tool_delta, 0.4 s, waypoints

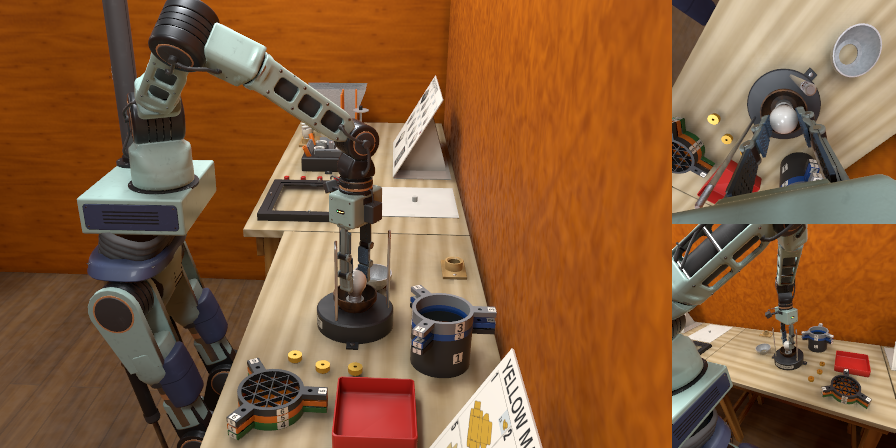R 33 608 1167, 0 100 0, 62 0 79, 44. Base. Camera 718, 0 39 92, 100 1 0

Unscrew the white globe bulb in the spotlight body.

R501500499500500499511
